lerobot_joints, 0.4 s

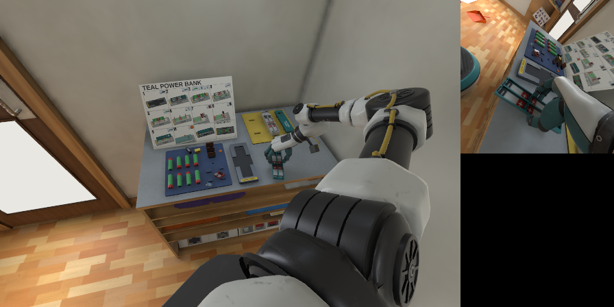R joints -36 87 72 147 -46 -94, 276 -587 878, 0 0 -100, 76 65 0, 41, tips 17 19 124, 24 74 126, 7 74 125, -10 43 56, -22 42 51. Torso joints 422. Base. Head -46 48. Camera 47 -63 1523, 46 -47 -75, -71 -70 0
{"j1.pos": -36.3, "j2.pos": 87.4, "j3.pos": 72.3, "j4.pos": 147.5, "j5.pos": -46.4, "j6.pos": -93.9, "grip.pos": 42, "thumb_x.pos": 16.5, "thumb_y.pos": 18.5, "thumb_z.pos": 124.3, "index_x.pos": 24.1, "index_y.pos": 74.2, "index_z.pos": 125.6, "middle_x.pos": 6.5, "middle_y.pos": 73.9, "middle_z.pos": 125.3, "ring_x.pos": -10.4, "ring_y.pos": 43.0, "ring_z.pos": 56.2, "little_x.pos": -22.0, "little_y.pos": 41.6, "little_z.pos": 51.3, "t1.pos": 421.9, "forward.pos": 0.0, "left.pos": 0.0, "turn_left.pos": 0.0, "pan.pos": -45.6, "tilt.pos": 48.0}

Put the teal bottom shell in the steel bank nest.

{"j1.pos": -26.2, "j2.pos": 81.4, "j3.pos": 72.0, "j4.pos": 133.2, "j5.pos": -51.6, "j6.pos": -86.4, "grip.pos": 27, "thumb_x.pos": 18.3, "thumb_y.pos": 40.7, "thumb_z.pos": 119.2, "index_x.pos": 22.9, "index_y.pos": 62.8, "index_z.pos": 123.5, "middle_x.pos": 6.1, "middle_y.pos": 63.0, "middle_z.pos": 122.3, "ring_x.pos": -10.5, "ring_y.pos": 43.3, "ring_z.pos": 56.1, "little_x.pos": -21.3, "little_y.pos": 40.8, "little_z.pos": 52.0, "t1.pos": 421.9, "forward.pos": 0.1, "left.pos": -0.4, "turn_left.pos": 0.0, "pan.pos": -45.5, "tilt.pos": 48.0}
